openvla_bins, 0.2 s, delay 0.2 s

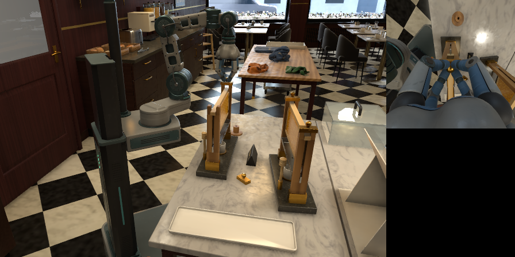R 160 -239 1434, 1 91 41, 50 35 -79, 11, tips 0 -15 156, 14 0 157, 0 15 157, -16 0 157. Base. Camera 712, -1 -91 -41

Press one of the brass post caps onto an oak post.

128 132 130 128 128 128 0 128 128 128 128 128 128 128 128 128 128 128 128 128 128 128
